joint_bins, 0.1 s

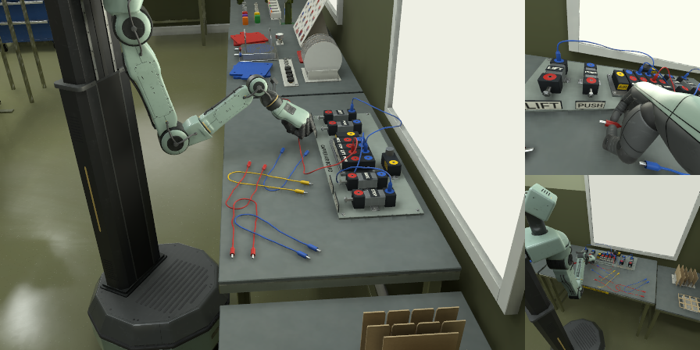R joints -44 6 116 -13 -82 47, 484 361 29, 0 33 -94, 100 0 0, 1, tips 23 41 128, 25 67 131, 8 53 80, -13 50 72. Torso joints 601. Base. Camera 1178 -1266 906, -40 76 -51, 89 45 -4

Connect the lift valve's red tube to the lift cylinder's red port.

128 130 130 128 124 127 0 128 128 128 128 127 128 128 128 129 128 128 128 128 128 128 128
